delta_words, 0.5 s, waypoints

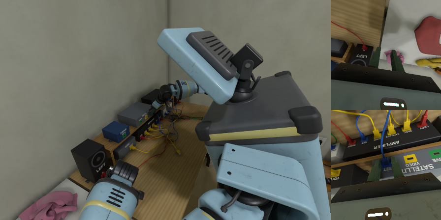R -97 546 958, -46 86 24, -46 0 -89, 29. L -221 566 351, -44 87 23, -47 0 -88, 28. Base. Camera 706, -1 48 88, 100 1 0

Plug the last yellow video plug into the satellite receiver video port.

R right 22 up 15 near 12 tipaway 0 L right 0 tipaway 0 B500499500
